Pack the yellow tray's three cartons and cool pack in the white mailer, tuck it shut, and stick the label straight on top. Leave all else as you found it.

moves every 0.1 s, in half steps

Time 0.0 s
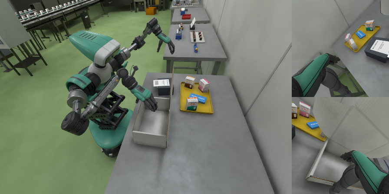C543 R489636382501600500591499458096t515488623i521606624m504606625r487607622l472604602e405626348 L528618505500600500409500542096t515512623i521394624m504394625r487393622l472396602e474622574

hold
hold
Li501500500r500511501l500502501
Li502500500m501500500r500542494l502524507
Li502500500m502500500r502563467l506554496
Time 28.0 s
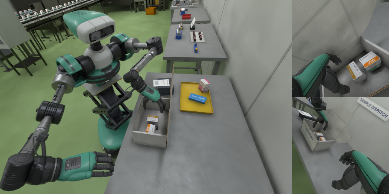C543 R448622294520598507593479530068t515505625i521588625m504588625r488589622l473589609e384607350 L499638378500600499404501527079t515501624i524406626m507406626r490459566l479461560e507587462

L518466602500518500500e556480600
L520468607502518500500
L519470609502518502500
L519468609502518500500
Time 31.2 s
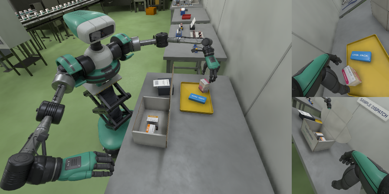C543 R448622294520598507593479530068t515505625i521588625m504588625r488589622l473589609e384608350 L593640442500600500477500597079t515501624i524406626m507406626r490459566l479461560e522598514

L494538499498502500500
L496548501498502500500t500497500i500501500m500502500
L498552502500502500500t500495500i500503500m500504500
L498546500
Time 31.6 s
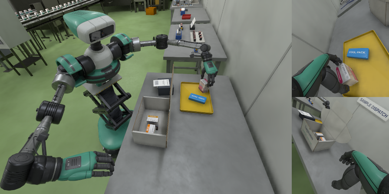C543 R448622294520598506593479530068t515505625i521588625m504588625r488589622l473589609e384608350 L592650442500600500478500598073t515497624i524408626m507409626r490459566l479461560e522602515

L498532500i500503500
L500518500t500497501i499500500m500501500
Lt500492500i499502500m499504499r500500499l500500498
L500502500t500501500i500498500m499500500r500500501l500499500
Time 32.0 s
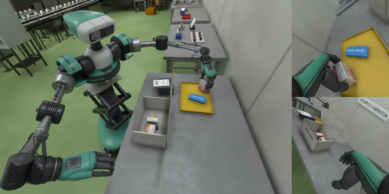C543 R448622294520598506593479530068t515505625i521588625m504588625r488589622l473589609e384608350 L592654442500600500478500598066t515492625i523410626m506412625r490459565l479461559e522604515

Lt500498500i500501500m500501500r500501500
Lt500492500i500504500m500504500r500500497l500499498
Lt501489500i500506500m500506500r500500497l501500497
Lm500505499r500500497l501500497
Lt500491499i500505500m500507499r500500497l501499498
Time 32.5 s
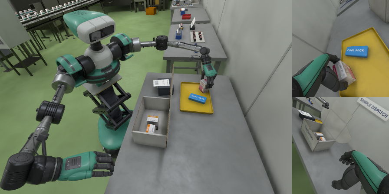C543 R448622294520598506593479530068t515505625i521588625m504588625r488589622l473589609e384608350 L592654442500600500478500598059t515488625i523414626m506415625r490460562l479460556e522604515

Lt500491499l500500498
Lt500490499i500505500m500507500r500500497l500500498
Li500505500l500500498
Lt500489499m500507499r500499497l500499498
Ll500499498
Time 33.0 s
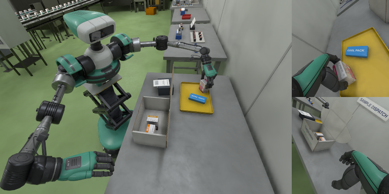C543 R448622294520598506593479530068t515505625i521588625m504588625r488589622l473589609e384608350 L592654442500600500478500598057t515488625i524415626m506416625r490459558l478459553e522604515

hold
Lr500499499l500499498
L498496502
hold
Lr499499499
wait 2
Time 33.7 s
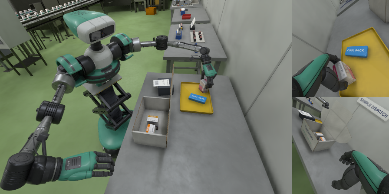C543 R448622294520598506593479530068t515505625i521588625m504588625r488589622l473589609e384608350 L592654442500600500478500598057t515488625i524415626m506416625r490458556l478458551e522604515

L500486500e500488498
L498472500
L494446499
L488428499500498500500
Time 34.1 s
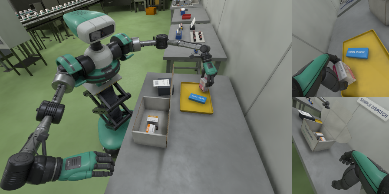C543 R448622294520598506593479530068t515505625i521588625m504588625r488589622l473589609e384607350 L592648442500600500478500597057t515488625i524415626m506416625r489458556l478458551e522601516

L469420499500490500500
L447424497500484500500
L425432496500478500500
L411438495500472500500
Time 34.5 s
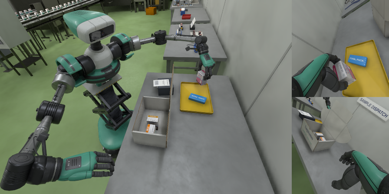C543 R448622294520598507593479530068t515505625i521588625m504588625r488589622l473589609e384607350 L582633441501600500468500595057t515488625i524415626m506416625r489458556l478458551e520596526

L405444494500470502500e479480557
L404446491500472502500e483480541
L402452491500474502500
L400454490500476502500
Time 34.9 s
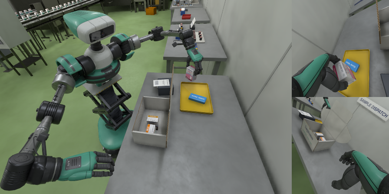C543 R448622294520598507593479530068t515505625i521588625m504588625r488589622l473589609e384608350 L562622439501600500449501586057t515488625i524415626m506416625r489458556l478458551e516593536

L398456490500480502500
L396458487502482502500
L396460487502482502500
L397460486500482502500
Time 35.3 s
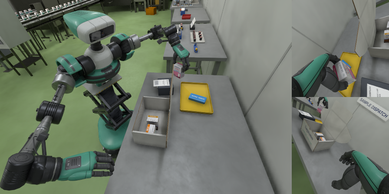C543 R448622294520598507593479530068t515505625i521588625m504588625r488589622l473589609e384608350 L540614437500600500437500577057t515488625i524415626m506416625r489458556l478458551e515591537

L400464482500480502500e505470479
L401472476502480502500
L408484461502478502500
L418498445502474502500
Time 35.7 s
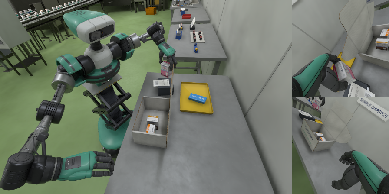C543 R448622294520598506593479530068t515505625i521588625m504588625r488589622l473589609e384607350 L520608432500600500426500567057t515488625i524415626m506416625r489458556l478458551e517584530

L432510426500472500500e514456397
L445520414500470500500e508458387
L459526407500470502500e500468377
L466530402500472502500e491474375
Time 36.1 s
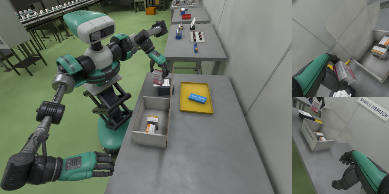C543 R448622294520598507593479530068t515505625i521588625m504588625r488589622l473589609e384608350 L508612415500600500413500550057t515488625i524415626m506416625r489458556l478458551e519576507

L471530399500472500500
L473530400500470500500
L474530404498472500500
L478526413498474500500
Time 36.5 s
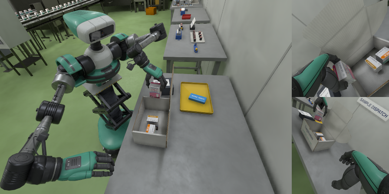C543 R448622294520598506593479530068t515505625i521588625m504588625r488589622l473589609e384607350 L502619394500600501405499531057t515488625i524415626m506416625r489458556l478458551e513574480

L484520435498482500500
L489510459498488500500
L494504480
hold
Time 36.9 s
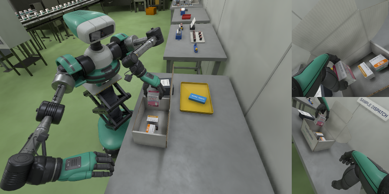C543 R448622294520598506593479530068t515505625i521588625m504588625r488589622l473589609e384607350 L500622384500600500402500521057t515488625i524415626m506416625r489458556l478458551e508576469

hold
hold
L500512502
L502530502t501489499r500499500e504508499
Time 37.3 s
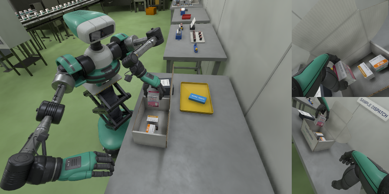C543 R448622294520598506593479530068t515505625i521588625m504588625r488589622l473589609e384607350 L500623384500600500402500521057t515488625i524415626m506416625r489458556l478458551e508576469

L503558503e508518502
L503580503500498500500e508530493
L502592502e508538492
L500592502e506542489
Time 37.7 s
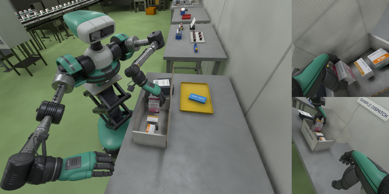C543 R448622294520598507593479530068t515505625i521588625m504588625r488589622l473589609e384608350 L500639384500600500402500520057t515488625i524415626m506416625r490457556l478458551e510582468

L500576500e504530493
L500560502
L500536500
L498518500t500492499m500505499
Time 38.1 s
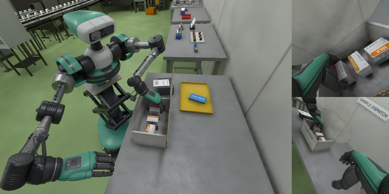C543 R448622294520598506593479530068t515505625i521588625m504588625r488589622l473589609e384607350 L500653384500600500402500520057t516488625i524415626m506416625r490457556l478458551e510588466

L500504500t500497500i500501500m500502500
Lt500501500i500499500m500499500
L500498502t500501500i500498500m500498500
Lt500501500i500498500m500498500
